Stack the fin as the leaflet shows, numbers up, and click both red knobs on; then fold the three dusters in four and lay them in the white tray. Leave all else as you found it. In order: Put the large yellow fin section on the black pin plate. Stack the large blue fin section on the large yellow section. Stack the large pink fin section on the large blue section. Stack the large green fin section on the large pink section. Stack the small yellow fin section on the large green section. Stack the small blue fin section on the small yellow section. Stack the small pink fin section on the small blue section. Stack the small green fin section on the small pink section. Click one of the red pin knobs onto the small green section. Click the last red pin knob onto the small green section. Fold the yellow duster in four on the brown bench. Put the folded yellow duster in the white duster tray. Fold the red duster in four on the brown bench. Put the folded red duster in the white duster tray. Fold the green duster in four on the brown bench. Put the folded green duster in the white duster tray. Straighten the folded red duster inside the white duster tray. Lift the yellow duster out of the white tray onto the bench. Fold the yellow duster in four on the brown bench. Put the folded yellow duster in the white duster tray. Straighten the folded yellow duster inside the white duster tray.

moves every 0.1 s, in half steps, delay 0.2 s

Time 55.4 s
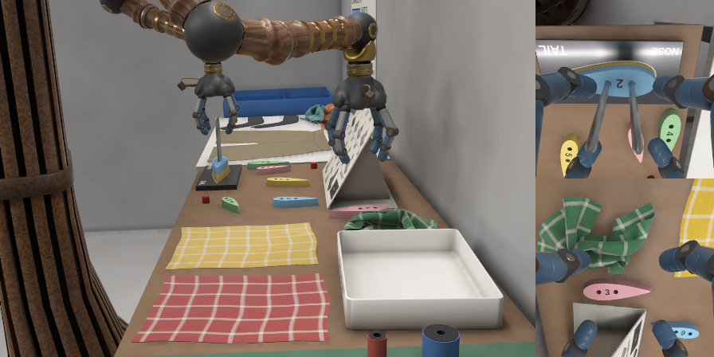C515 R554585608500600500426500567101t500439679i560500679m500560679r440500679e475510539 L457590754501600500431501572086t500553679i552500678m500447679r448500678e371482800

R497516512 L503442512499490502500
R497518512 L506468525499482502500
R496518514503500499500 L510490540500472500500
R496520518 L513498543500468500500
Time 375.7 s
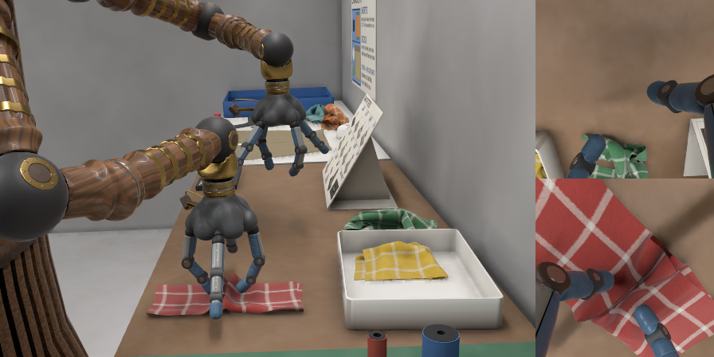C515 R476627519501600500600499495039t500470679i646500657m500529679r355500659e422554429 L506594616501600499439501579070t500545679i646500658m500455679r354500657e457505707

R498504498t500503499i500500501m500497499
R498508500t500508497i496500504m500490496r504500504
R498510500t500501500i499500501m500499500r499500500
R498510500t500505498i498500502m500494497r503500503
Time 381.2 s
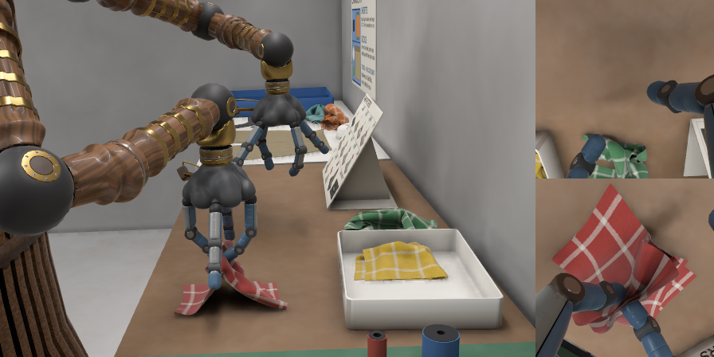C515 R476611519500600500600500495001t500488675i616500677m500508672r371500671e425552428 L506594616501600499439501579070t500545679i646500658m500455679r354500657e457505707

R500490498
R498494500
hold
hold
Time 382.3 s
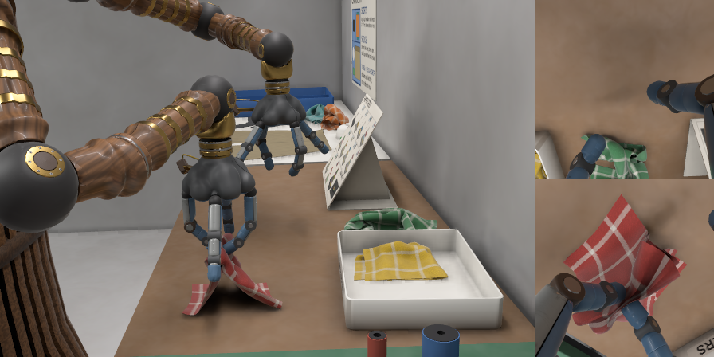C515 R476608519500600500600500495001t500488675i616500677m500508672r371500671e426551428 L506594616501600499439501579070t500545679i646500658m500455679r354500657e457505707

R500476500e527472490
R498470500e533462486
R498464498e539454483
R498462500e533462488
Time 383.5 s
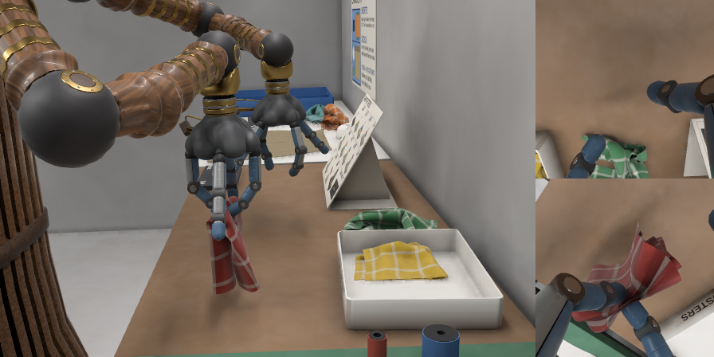C515 R479589517500600500600500495001t500488675i616500677m500508672r371500671e443529420 L506594616501600499439501579070t500545679i646500658m500455679r354500657e457505707

R535488486
R537488486
R535490484
R535490484
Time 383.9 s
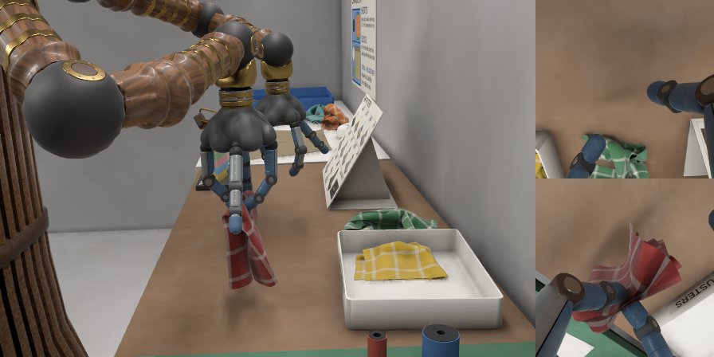C515 R487586515500600500600500495001t500488675i616500677m500508672r371500671e445526420 L506594616501600499439501579070t500545679i646500658m500455679r354500657e457505707

R537488486e514482501
R537488486e516480501
R535488484
R533490486
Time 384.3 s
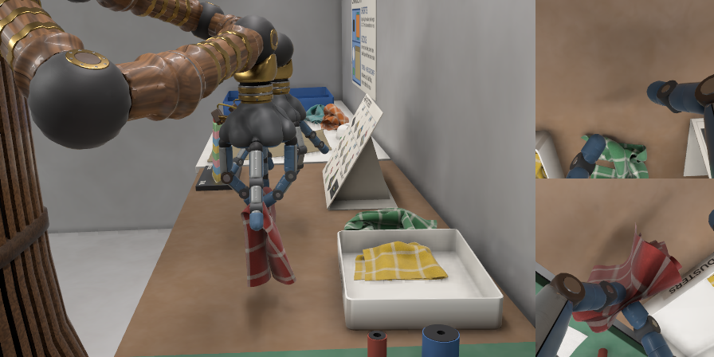C515 R496584511500600500600500495001t500488675i616500677m500508672r371500671e447523420 L506594616501600499439501579070t500545679i646500658m500455679r354500657e457505707

R529490488
R525492490
R521492491
R517492493
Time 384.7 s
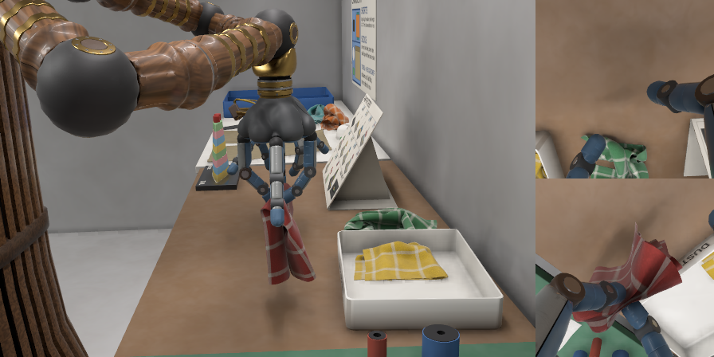C515 R504582508500600500600500495001t500488675i616500677m500508672r371500671e449521420 L506594616501600499439501579070t500545679i646500658m500455679r354500657e457505707

R512494495
R508498495
R504498496
hold
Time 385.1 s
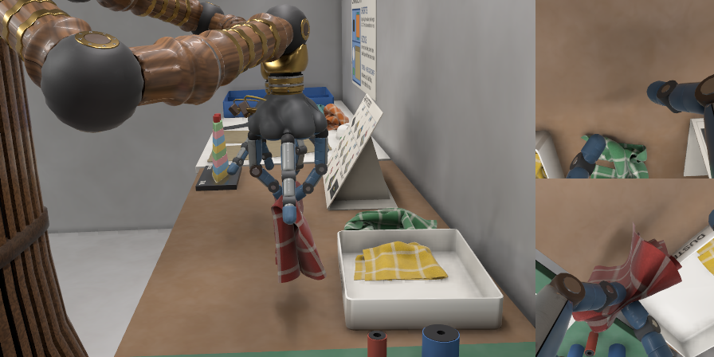C515 R508580507500600500600500495001t500488675i616500677m500508672r371500671e450519420 L506594616501600499439501579070t500545679i646500658m500455679r354500657e457505707

hold
hold
hold
hold
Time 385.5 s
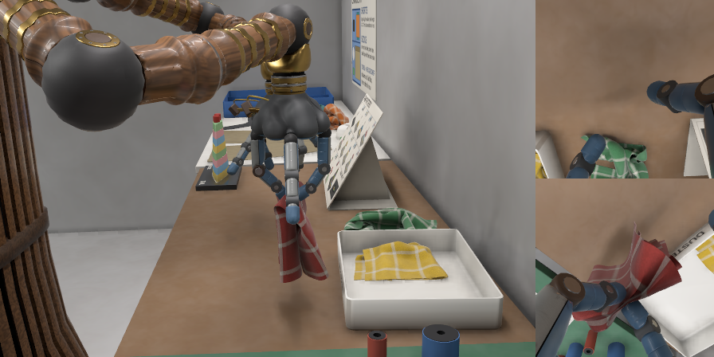C515 R509580506500600500600500495001t500488675i616500677m500508672r371500671e451519420 L506594616501600499439501579070t500545679i646500658m500455679r354500657e457505707

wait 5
R498500500
R500502500
R502506498
R504510498t500516489
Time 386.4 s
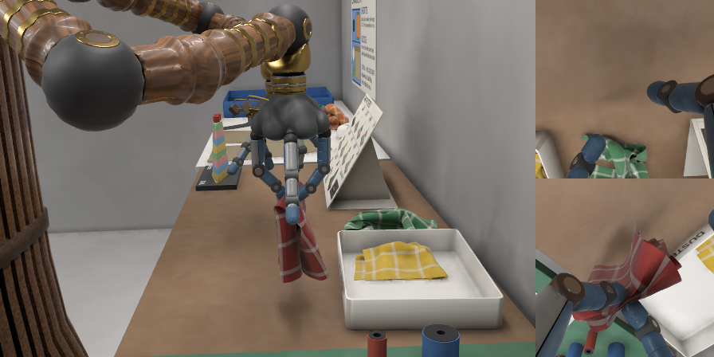C515 R509580506500600500600500495001t500488675i616500677m500508672r371500671e451519420 L506594616501600499439501579070t500545679i646500658m500455679r354500657e457505707

R506512496
R510516497
R512520497500500500500e508500507
R514520497
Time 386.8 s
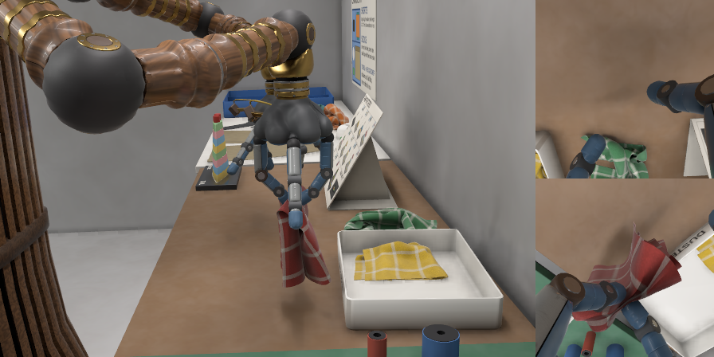C515 R510583506500600500600500495001t500488675i616500677m500508672r371500671e451520421 L506594616501600499439501579070t500545679i646500658m500455679r354500657e457505707

R516520497
R518520497
R520516495
R522512497
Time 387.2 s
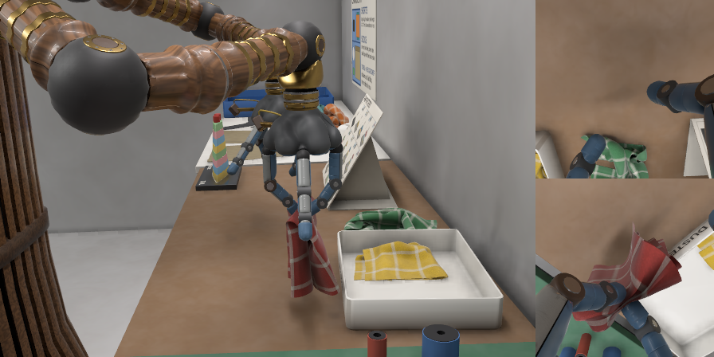C515 R514588505500600500600500495001t500488675i616500677m500508672r371500671e452521422 L506594616501600499439501579070t500545679i646500658m500455679r354500657e457505707

R524510498
R526510498
R528506498
R530502498
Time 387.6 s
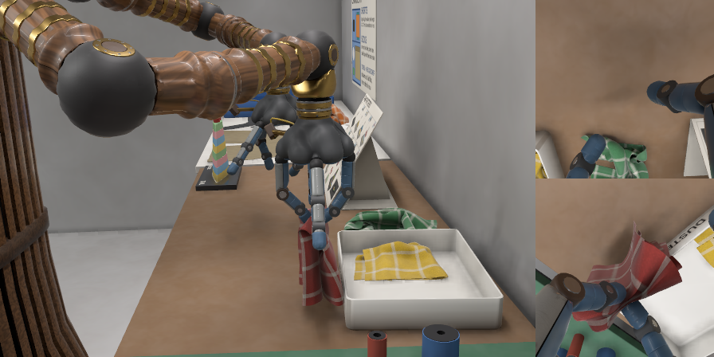C515 R520591505500600500600500496001t500488675i616500677m500508672r371500671e453522424 L506594616501600499439501579070t500545679i646500658m500455679r354500657e457505707

R530500498
R530502498e521490513
R530502498
R530502498
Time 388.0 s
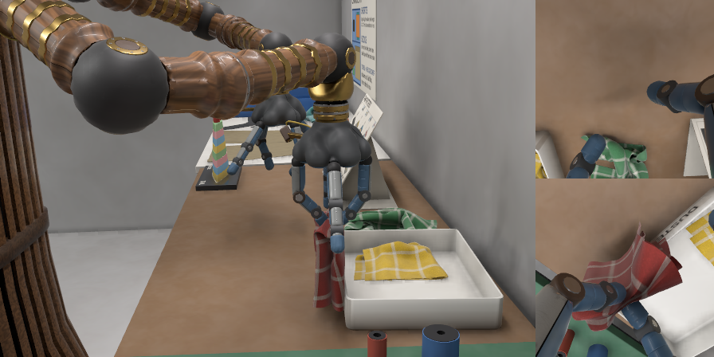C515 R527592504499600500600501495001t500488675i616500677m500508672r371500671e457521427 L506594616501600500439501579070t500545679i646500658m500455679r354500657e457505707

R528502498
R528502498
R530504498
R530506498
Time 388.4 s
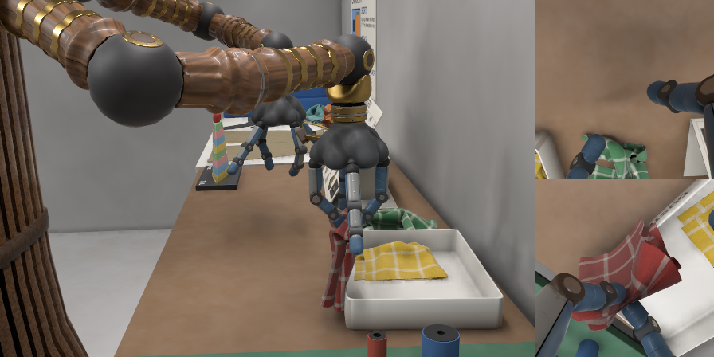C515 R534593504499600500600501496001t500488675i616500677m500508672r371500671e460520430 L506594616501600499439501579070t500545679i646500658m500455679r354500657e457505707

R530506498
R528506498e521492519
R528508500
R528508498
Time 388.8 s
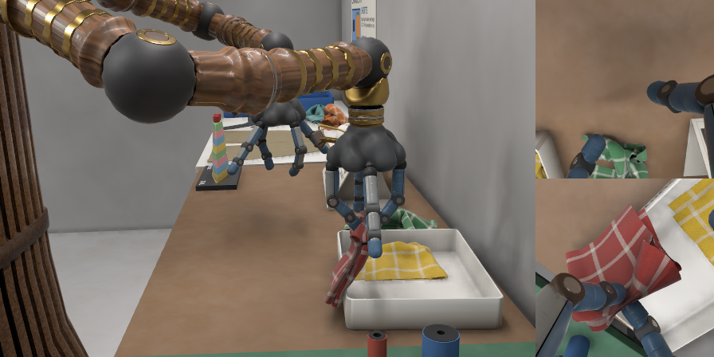C515 R541595504499600500600501495001t500488675i616500677m500508672r371500671e464520433 L506594616501600500439501579070t500545679i646500658m500455679r354500657e457505707

R528510498
R526508498
R522508497
R518506499
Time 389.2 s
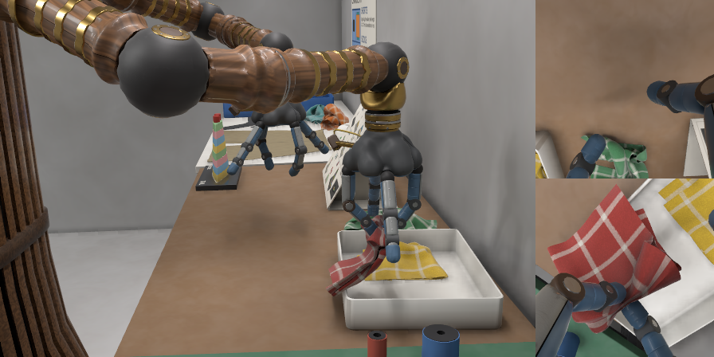C515 R548597503499600500600501495001t500488675i616500677m500508672r371500671e468519437 L506594616501600499439501579070t500545679i646500658m500455679r354500657e457505707

R514504499
R510502499
R506502498
hold
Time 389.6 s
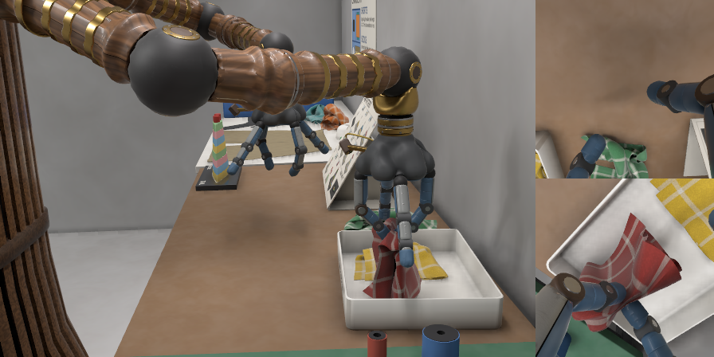C515 R553599503500600500600500495001t500488675i616500677m500508672r371500671e470519440 L506594616501600499439501579070t500545679i646500658m500455679r354500657e457505707

hold
hold
hold
hold
